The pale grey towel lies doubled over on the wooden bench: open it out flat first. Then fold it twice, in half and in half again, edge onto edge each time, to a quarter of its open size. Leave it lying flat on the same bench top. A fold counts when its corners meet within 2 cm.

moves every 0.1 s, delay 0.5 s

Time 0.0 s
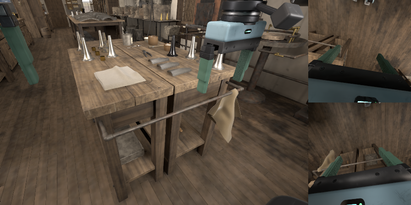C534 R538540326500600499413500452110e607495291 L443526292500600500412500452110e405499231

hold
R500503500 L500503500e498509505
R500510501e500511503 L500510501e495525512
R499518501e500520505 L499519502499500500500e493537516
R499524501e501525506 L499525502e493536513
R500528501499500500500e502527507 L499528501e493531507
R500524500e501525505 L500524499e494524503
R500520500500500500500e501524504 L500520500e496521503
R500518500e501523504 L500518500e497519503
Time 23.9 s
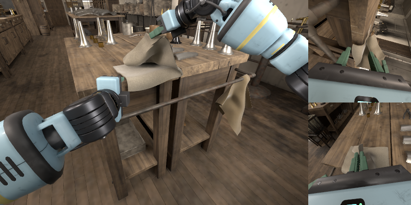C534 R500525395433548556564500577004e589533320 L475558355505524597502403524054e414557252

L500501500
hold
hold
R501500500
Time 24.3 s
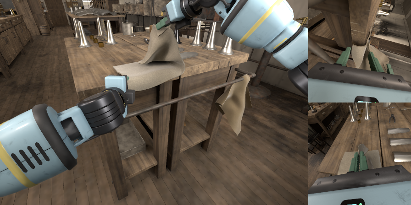C534 R506518401440546565573500568004e588530319 L478560362506525597502403524054e419554255

R501500500501501500500
hold
hold
hold
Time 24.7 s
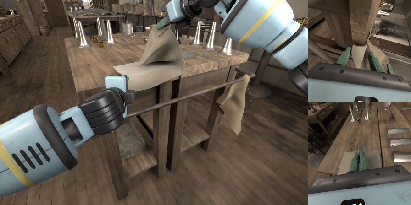C534 R506519401440546565573500568004e588530319 L478560362506525597502403525054e419554255

hold
hold
hold
hold
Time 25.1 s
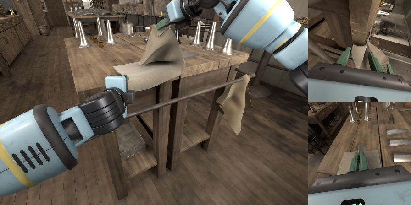C534 R506519401440545566574499568004e589530319 L478560362506525597502403525054e419554255

hold
hold
hold
L500492501499501500476
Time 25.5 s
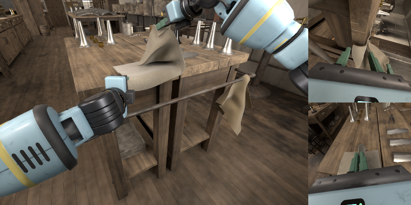C534 R506519401440545566574499568004e589530319 L478560362506525597502403525054e419554255

L500484504498503500500
L499477509496505501500e502475502
L499474515495506501500e506470503
L497477523495506500500e513473506
L496486528495505500500
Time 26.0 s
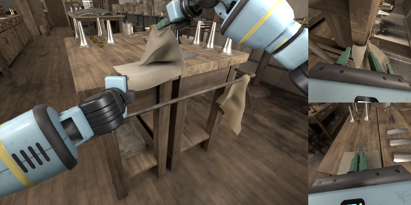C534 R506519401440545566574499568004e589530319 L478560362506525597502403525054e419554255

L495496529497503500500
R500499500 L496504525499502500500
L496508519
L497508512
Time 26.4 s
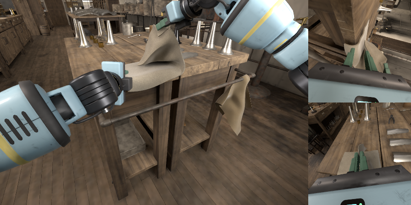C534 R506519401440545566574499568004e589530319 L477552366511530595504405529030e420545256

L499505506
hold
hold
hold
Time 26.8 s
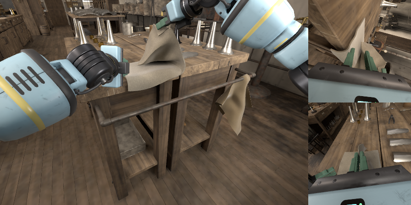C534 R506518401440545566574499568004e589530319 L476548378517534592506406534030e430540260

L499501500
L500503500
L500505500
L500505500
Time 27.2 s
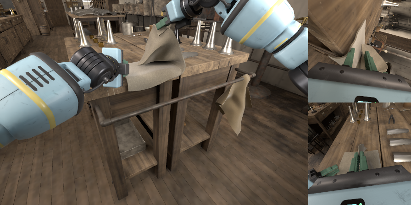C534 R506518401440545566574499568004e589530319 L475550381517534592506406534030e433541261

L500505500
L500505500
L500506500
L500500500
hold
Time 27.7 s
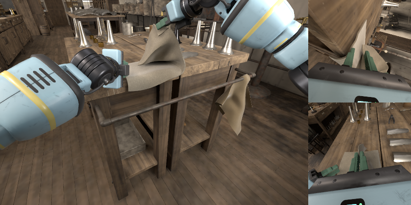C534 R506518401440545566574499568004e589530319 L475552381517534592506406534030e433541261

hold
hold
hold
hold
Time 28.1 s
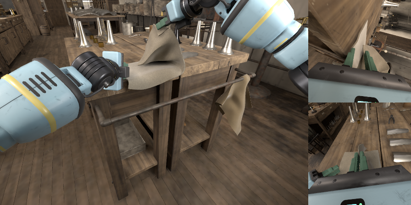C534 R506518401440545566574499568004e589530319 L475553381517534593506406533029e433543261

L499501500
L495501500
L489502499
L482502498
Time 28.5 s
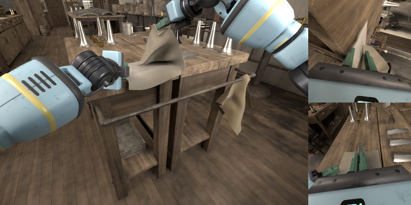C534 R506518401440545566574499568004e589530319 L475552381517534593506406533030e433542261

L478502497
L475502497
L474502497
L475502497
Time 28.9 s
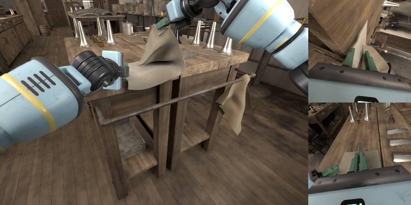C534 R506518401440545566574499568004e589530319 L474552381517534593506406534030e432542260

L478502498
L484502499
L490502499
hold
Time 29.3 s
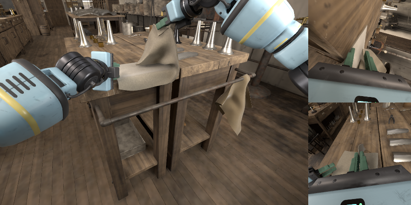C534 R506518401440545566574499568004e589530319 L466552380517534593506406533030e426543259

hold
hold
hold
hold
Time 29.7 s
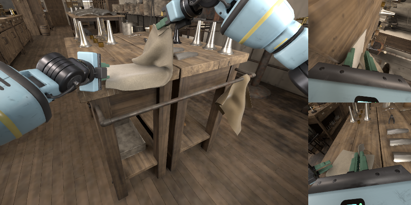C534 R506518401440545566574499568004e589530319 L457552379517534593506406533030e421544256

hold
hold
hold
hold
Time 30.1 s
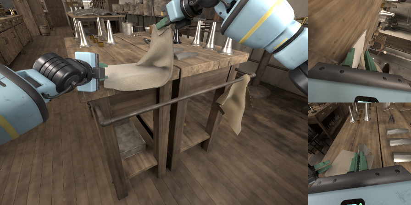C534 R506518401440545566574499568004e589530319 L457552379517534593506406533030e420544256

hold
hold
hold
hold
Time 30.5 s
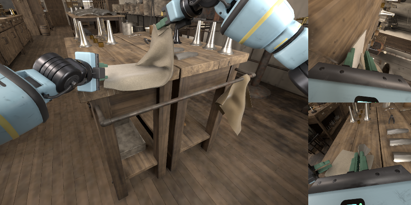C534 R506518401440545566574499568004e589530319 L457552379517534593506406533030e420544256

L499497497
L498494493
L499490485
L500488476501499500524
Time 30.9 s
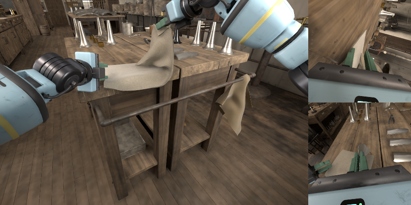C534 R506518401440545566574499568004e589530319 L457552379517534593506406533030e420544256

L502492467503498500500
L503499462503498500500
L503506463503498499500e474514482
L503512469504499499500e479517484
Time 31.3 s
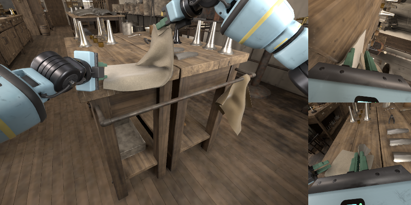C534 R506518401440545566574499568004e589530319 L456551377517534592506406534030e418543255

L503521479503500500500e487522488
L502526488503500500500e494524493
L502521494e498522495
L502515496501500499500e500519497
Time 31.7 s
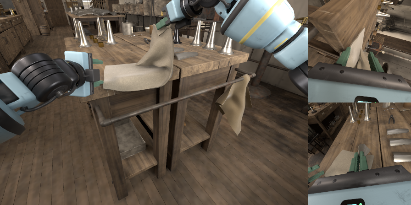C534 R506518401440545566574499568004e589530319 L457548364514531594506405531054e407546249

L501506498
L500503500
hold
hold
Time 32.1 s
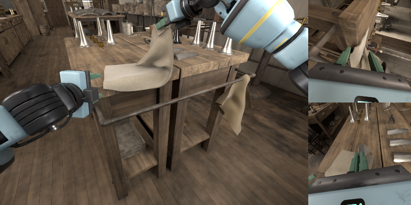C534 R506518401440545566574499568004e589530319 L457556354513526596504403526054e400554243

hold
hold
hold
L501500503
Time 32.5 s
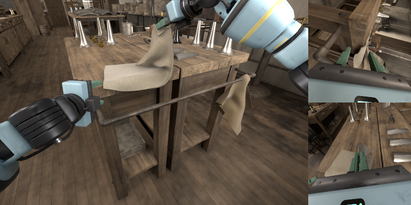C534 R506518401440545566574499568004e589530319 L458560353513525596504403525054e400559242

L502500507
L503499513
L503499517
L504499519
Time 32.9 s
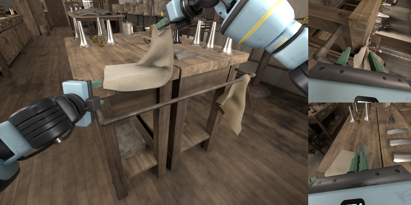C534 R506518401440545566574499568004e589530319 L458560353514525596504403525054e400559243

L504498518500500501460
L503498513500500500460
L502498508500500500460
L500498504500500500462
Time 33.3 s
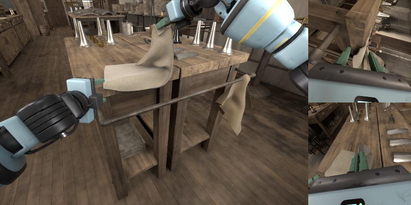C534 R506518401440545566574499568004e589530319 L459560357514525596504403525054e403559244

R500500500 L501497502
L500495502
hold
hold
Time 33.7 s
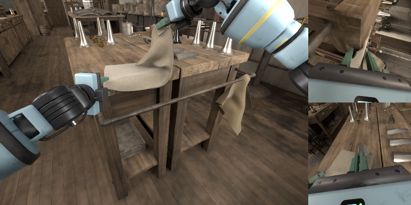C534 R506518401440545566574499568004e589530319 L460559364514525596504403525031e408557249

L499499503
hold
hold
hold
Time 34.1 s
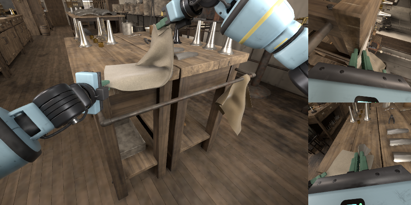C534 R506518401440545566574499568004e589530319 L461559364514526595504404526006e409557249

hold
hold
hold
hold
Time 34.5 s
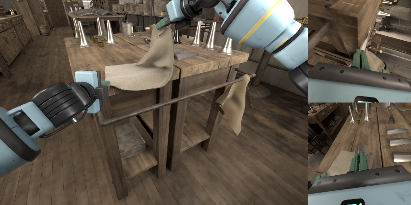C534 R506518401440545566574499568004e589530319 L461558364514526596504403526003e409556249

hold
R502498500501501501500 L498493501501499500500e499495500
R505495500502503501500 L497485499501498500500e498490500
R509490499503504502500 L495474493501496500500e496486499
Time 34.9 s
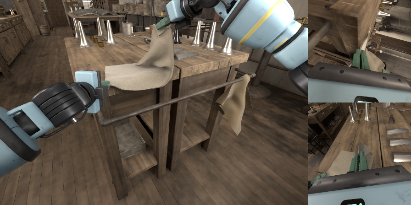C534 R506518401440545566574499568004e589530319 L461558364514526596504403526003e409556249

R511486498503506503500 L493464489501495500500e494482497
R513485498504507503500 L489458488501494500500e493478496
R514486499504506503500 L485457488502494500500e493477496
R515487500504506503500 L481456488502493500500e493477495
R515488501504507503500 L478455489502492500500e494477494
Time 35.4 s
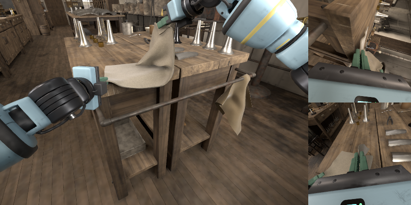C534 R507517400441543568575499566004e590530319 L460553363512525596503403525003e408554249

R514489501504507503500 L477454489502492500500e496477495
R514489503505507503500 L476455490503492500500e496477494
R510490509506507504500 L474460497504493500500e497481494
R505491516507507504500 L472465507506494500500e501486498
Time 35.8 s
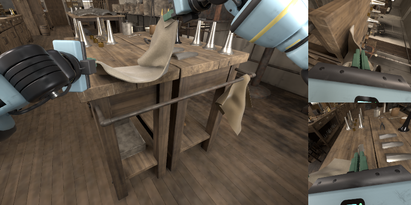C534 R513511400446537576581499559004e594530317 L454535358503523597501403523003e405545248

R498495525508508504500 L470473519507495500500
R493497531509508504500 L471480527508496501500
R492498526508507504500 L477486524507498501500
R495498517506505503500 L486492516505499501500
